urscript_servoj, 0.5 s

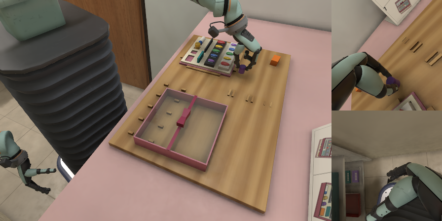R joints -27 13 -20 64 -142 1 -79, 135 -236 552, 67 57 -47, -5 -60 -80, 81, tips 13 -10 103, 18 89 104, 3 90 105. L joints 11 48 -14 103 46 -78 65, 466 382 858, 0 0 -100, -96 -28 0, 8, tips 13 -24 104, 13 -51 105, 6 -37 53. Torso joints 315. Base. Camera 661 -176 1255, -47 48 -74, 74 68 -2
servoj([-0.4752, 0.2237, -0.3416, 1.1127, -2.4840, 0.0087, -1.3715]) # right
rq_move(0) # right
set_thumb([0.013, -0.010, 0.103]) # right
set_index([0.018, 0.089, 0.104]) # right
set_middle([0.003, 0.090, 0.105]) # right
servoj([0.1864, 0.8313, -0.2511, 1.7925, 0.8021, -1.3649, 1.1305]) # left
rq_move(229) # left
set_thumb([0.013, -0.024, 0.104]) # left
set_index([0.013, -0.051, 0.105]) # left
set_middle([0.006, -0.037, 0.053]) # left
set_torso([0.315])
set_base([0.000, 0.000, 0.0000])

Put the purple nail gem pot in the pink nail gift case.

servoj([0.1928, 0.8464, -0.2378, 1.8167, 0.8353, -1.4021, 1.1428]) # left
rq_move(255) # left
set_thumb([0.014, -0.031, 0.102]) # left
set_index([0.014, -0.044, 0.103]) # left
set_base([0.000, 0.000, -0.0002])
